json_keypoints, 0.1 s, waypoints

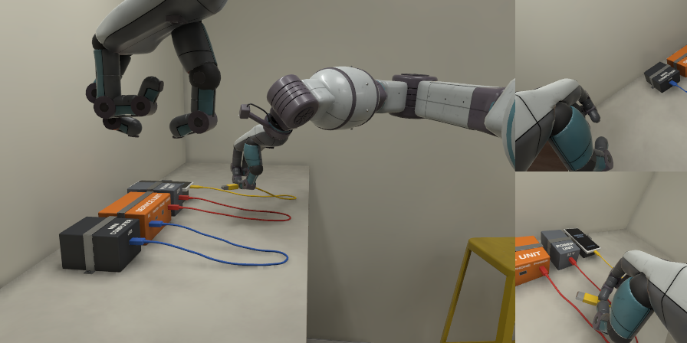R 628 -520 81, 20 2 -98, 33 -94 5, 0, tips 24 46 133, 28 65 136, 9 54 85. L 724 5 275, 0 0 -100, -98 22 0, 16, tips 24 -32 133, 25 -84 135, 9 -54 93. Base. Camera 642 444 337, -5 -97 -22, -100 5 0
{"right": {"points": [603.9, -522.3, 198.8, 625.0, -510.5, 80.8, 631.6, -529.4, 81.8], "thumb": [24.5, 45.9, 132.9], "index": [27.9, 65.5, 135.6], "middle": [8.8, 54.4, 85.3]}, "left": {"points": [724.1, 5.5, 394.7, 706.6, 9.4, 274.7, 742.1, 1.3, 274.8], "thumb": [24.3, -32.3, 133.2], "index": [25.5, -84.3, 135.4], "middle": [8.9, -54.0, 92.6]}, "base": [0.0, 0.0, 0.000]}

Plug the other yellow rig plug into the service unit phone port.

{"right": {"points": [616.2, -497.8, 195.0, 636.4, -489.7, 76.5, 640.1, -509.3, 77.5], "thumb": [24.6, 48.4, 131.9], "index": [28.4, 62.6, 134.2], "middle": [8.8, 54.5, 85.4]}, "left": {"points": [724.8, 5.6, 393.7, 707.1, 9.4, 273.7, 742.8, 1.6, 273.8], "thumb": [24.5, -31.6, 133.0], "index": [25.0, -84.1, 135.6], "middle": [8.9, -54.0, 92.7]}, "base": [-0.1, 0.1, 0.000]}
